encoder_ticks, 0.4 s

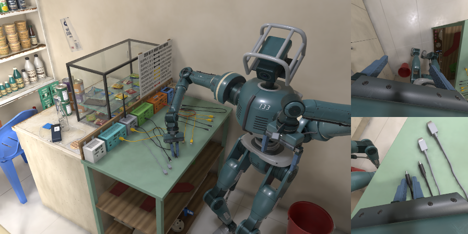R joints 22 85 -57 119 86 -42 -43, 327 -306 795, 15 40 -90, 93 -36 0, 16. L joints -6 124 36 120 -47 95 -135, 307 281 1174, 0 0 -100, 0 -100 0, 110. Torso joints 390. Base. Camera 1037 673 1800, -50 -69 -53, -82 58 2
2302,3015,1396,3401,3032,1570,1560,16,1981,3457,2463,3411,1517,3123,507,110,390,0,0,2048

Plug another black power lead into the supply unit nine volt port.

2300,3016,1394,3402,3032,1571,1559,0,1980,3458,2463,3410,1517,3123,507,110,389,0,0,2048
